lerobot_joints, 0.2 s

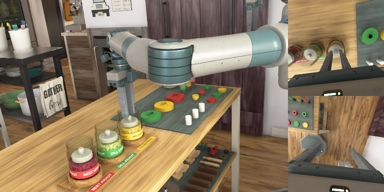R joints 117 86 -81 128 -65 116 -132, 348 -464 278, 0 0 -100, 0 -100 0, 128. L joints 97 64 -93 103 -87 92 -142, 569 427 124, 0 0 -100, -1 -100 0, 28. Torso joints 631. Base. Camera -35 1207 532, 53 -78 -34, -84 -53 -10
{"right_j1.pos": 116.7, "right_j2.pos": 85.9, "right_j3.pos": -81.3, "right_j4.pos": 127.8, "right_j5.pos": -65.1, "right_j6.pos": 115.9, "right_j7.pos": -132.2, "right_grip.pos": 100, "left_j1.pos": 97.0, "left_j2.pos": 64.5, "left_j3.pos": -93.5, "left_j4.pos": 103.3, "left_j5.pos": -86.6, "left_j6.pos": 92.0, "left_j7.pos": -141.6, "left_grip.pos": 22, "t1.pos": 630.5, "forward.pos": 0.0, "left.pos": 0.0, "turn_left.pos": 0.0}

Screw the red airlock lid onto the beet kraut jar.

{"right_j1.pos": 116.7, "right_j2.pos": 85.9, "right_j3.pos": -81.3, "right_j4.pos": 127.7, "right_j5.pos": -65.0, "right_j6.pos": 115.9, "right_j7.pos": -132.2, "right_grip.pos": 100, "left_j1.pos": 103.7, "left_j2.pos": 62.8, "left_j3.pos": -92.6, "left_j4.pos": 101.9, "left_j5.pos": -82.0, "left_j6.pos": 98.1, "left_j7.pos": -140.3, "left_grip.pos": 22, "t1.pos": 629.9, "forward.pos": 0.0, "left.pos": 0.0, "turn_left.pos": 0.0}
